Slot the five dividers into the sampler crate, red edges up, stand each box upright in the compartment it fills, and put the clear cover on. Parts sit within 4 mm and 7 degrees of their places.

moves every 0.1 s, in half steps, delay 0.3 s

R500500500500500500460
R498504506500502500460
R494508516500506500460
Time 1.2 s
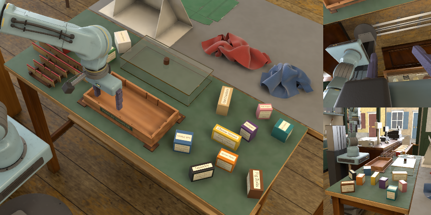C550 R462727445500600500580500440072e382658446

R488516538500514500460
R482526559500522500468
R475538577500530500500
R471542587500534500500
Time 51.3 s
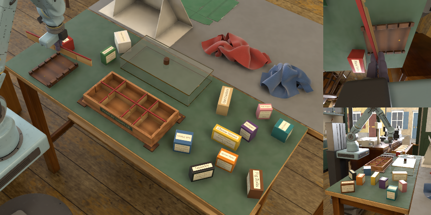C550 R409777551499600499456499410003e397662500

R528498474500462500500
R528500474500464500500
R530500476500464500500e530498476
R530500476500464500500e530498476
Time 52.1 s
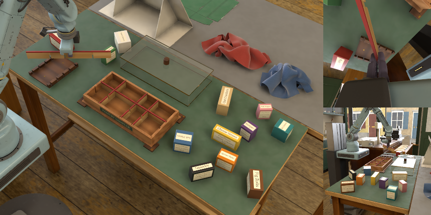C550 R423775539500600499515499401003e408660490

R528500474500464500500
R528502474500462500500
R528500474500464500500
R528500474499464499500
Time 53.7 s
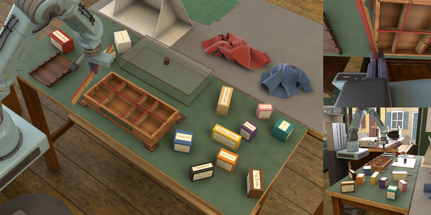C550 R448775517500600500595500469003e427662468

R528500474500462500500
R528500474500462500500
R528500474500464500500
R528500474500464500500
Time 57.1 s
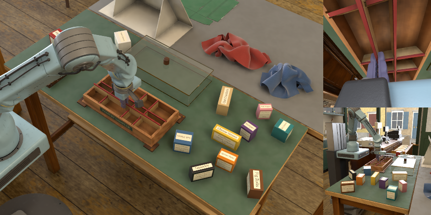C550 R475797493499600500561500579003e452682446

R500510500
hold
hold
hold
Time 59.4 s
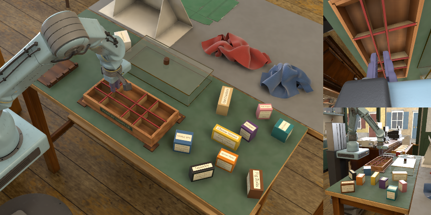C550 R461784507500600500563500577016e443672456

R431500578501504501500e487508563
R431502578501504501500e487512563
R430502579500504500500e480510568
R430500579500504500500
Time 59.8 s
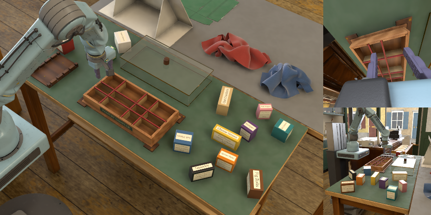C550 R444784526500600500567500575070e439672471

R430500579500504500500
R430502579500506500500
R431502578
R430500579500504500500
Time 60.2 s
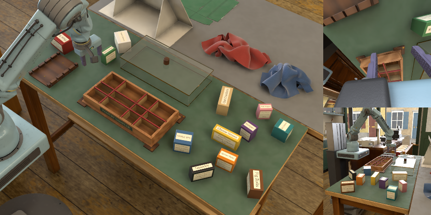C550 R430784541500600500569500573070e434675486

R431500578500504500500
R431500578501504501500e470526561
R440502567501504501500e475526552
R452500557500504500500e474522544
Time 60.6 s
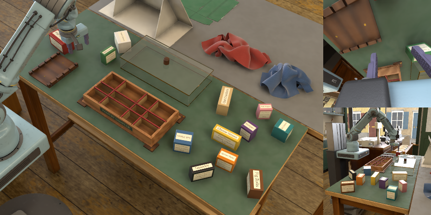C550 R415784559500600500571500570070e426679501

R465500539
R479500524
R492500509
hold
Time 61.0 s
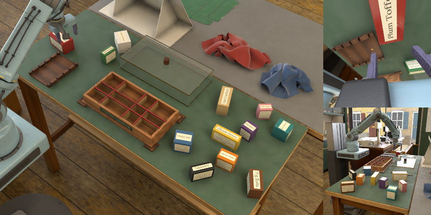C550 R403784573500600500573501568070e420684511

R500500500
hold
hold
hold
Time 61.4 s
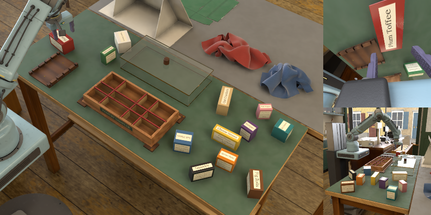C550 R401784575500600500573501568070e420684512

R493504507
R485512516
R476522527500498500500
R475528531500496500500
R482534524
R494536510
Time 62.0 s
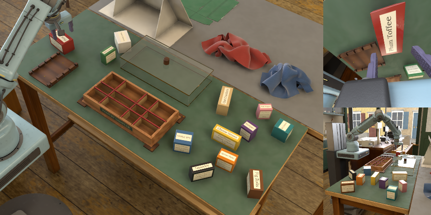C550 R398787578500600500573501569070e418687515

R500530503
R501522501501500499460
R503512503501500499460
R504502504500500500460
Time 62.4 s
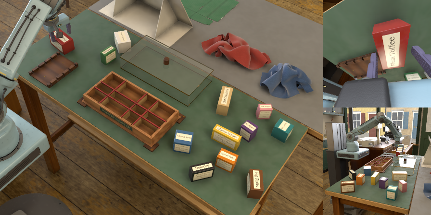C550 R396794581500600499572501570070e417692520

R503500503500500500460
R501500501500500500490
R500500500500500500490
R500500500500500500490
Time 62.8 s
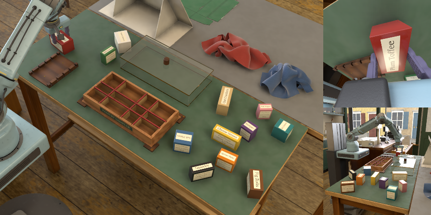C550 R397796582500600500572500570055e417693521

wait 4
R500482500
R500462500
R500434500
R503412497e498454466
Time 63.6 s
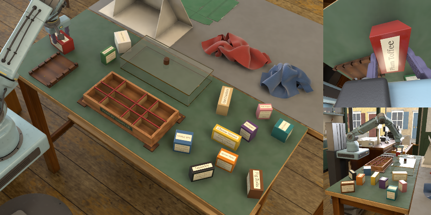C550 R397794582500600500572500570055e417693520

R517412483
R536432465
R556460446500498500500
R572482431500496500500
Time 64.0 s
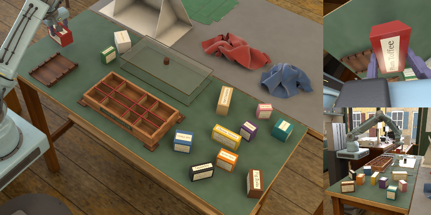C550 R397780581500600500572500570055e416683513

R578496425500496500500
R576500426500496500500e540480434
R578500425500496500500e541484432
R579502423500496500500
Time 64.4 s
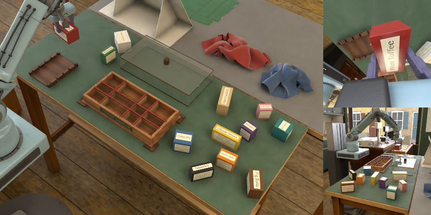C550 R412773566500600500570500571055e423675500

R578502425500496500500
R575502428500496500500
R576500426499496499500
R578500425499496499500
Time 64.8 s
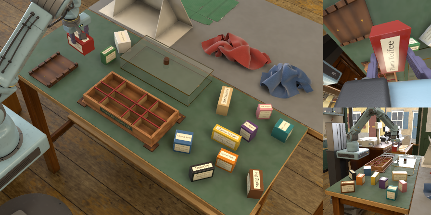C550 R429773550500600500568500573055e431672485

R578500425500496500500e527498433
R578502425500496500500e529502432
R578502425500496500500
R578502425500496500500
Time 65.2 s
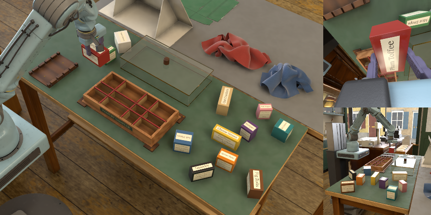C550 R444773536500600500566500575055e437670471

R578502425500496500500
R576502426500496500500
R566506435
R552510450500498500500
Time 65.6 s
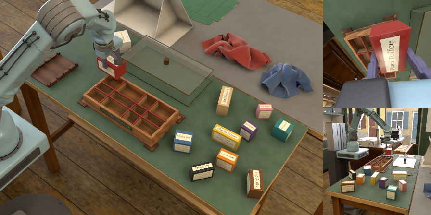C550 R461774519500600500563500577055e441671458

R534514468
R515516486
R504512496
hold
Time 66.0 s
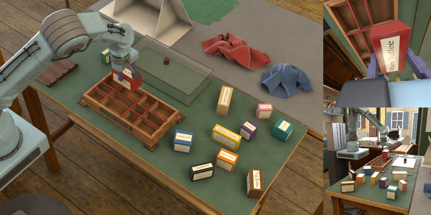C550 R474776507499600500562500579055e445674450

hold
hold
hold
R500508503501498499500
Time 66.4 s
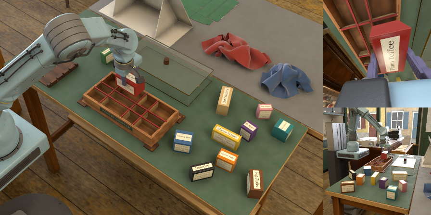C550 R475778505500600500562500579055e446674450

R500518503
R500526503e514518505
R500528503e514520505
R500530500e515518508
R500530500e513516509
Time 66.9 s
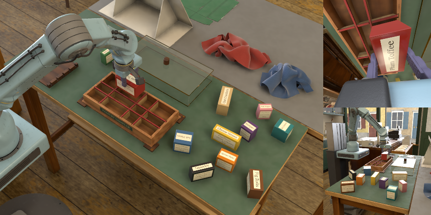C550 R475782506500600501561500579055e447676451

R500534500e515518510
R500536500e515520510
R500530500e513518509
R500522500e509514505
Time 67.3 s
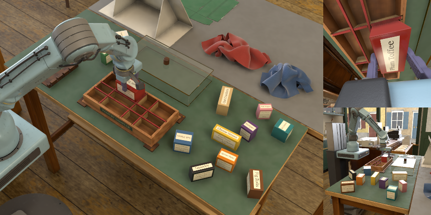C550 R475788506500600501561500579055e450680452

hold
hold
R500500500
hold
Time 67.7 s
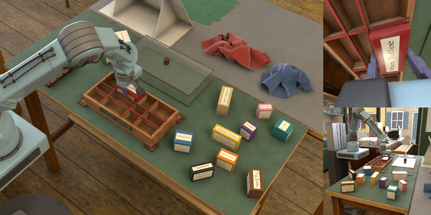C550 R475793506500600500561500579055e452683454

hold
R500500500500500500510
R500500500500500500508
hold
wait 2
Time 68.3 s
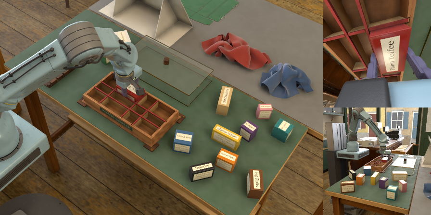C550 R475794506500600500561500579063e452683454

hold
R499486499
R499472499
R496460507
R496458523500504500500
R489468552500512500500
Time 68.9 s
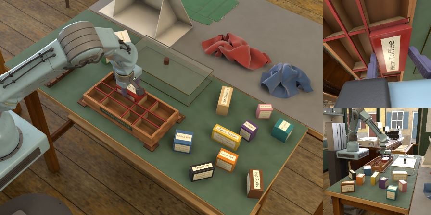C550 R475792506500600501561499579063e451682453

R485482577500520500507
R483494592500524500500
R482500599500524500500
R480502600500524500500
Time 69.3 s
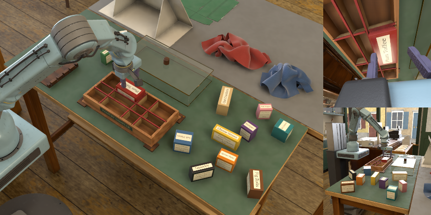C550 R473784516500600501568499574065e448679459

R479502602500524500500e497528575
R480502600500524500500e494530573
R480502597500524500500e489530576
R479502602500526500500e485532577
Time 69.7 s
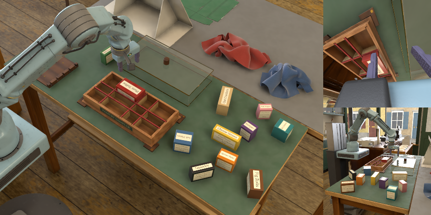C550 R469784538500600500580500560070e447684476

R479502599500524500500e482536575
R481502593500522500500e479536572
R483500589501522499500e477536568
R486500576501520499500
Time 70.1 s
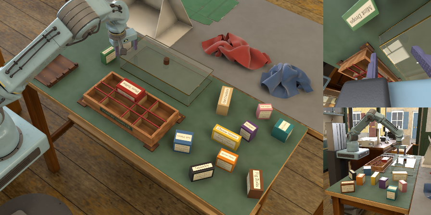C550 R465784557500600500589500546070e444691492

R489502557500514500500
R492500539500508500500
R494500524500506500500
hold
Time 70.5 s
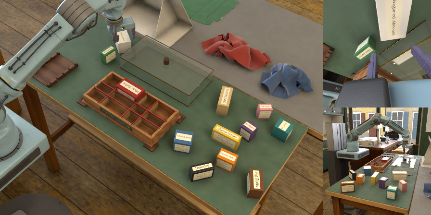C550 R461784576500600500595500530070e440699505

hold
hold
hold
hold
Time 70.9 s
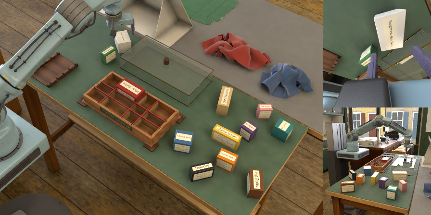C550 R460785579500600500596500528070e438700508

R499506510
R497514519
R496524526500498500500
R497530530
R500536521
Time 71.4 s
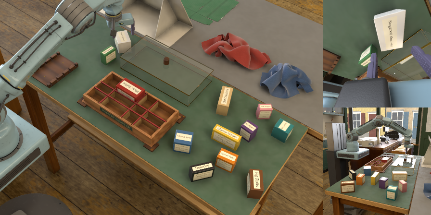C550 R460785580500600500596500528070e438702509

R500534508
R501526501
R501518501500500500460
R503510500500500500460
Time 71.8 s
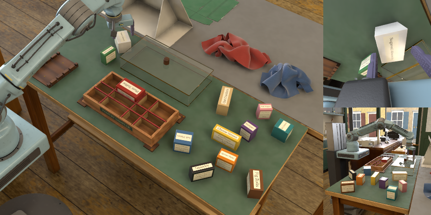C550 R460792585500600500596500529070e438709514

R504504501500500500460
R504500501500500500460
R503500500500500500490
R500500500500500500490
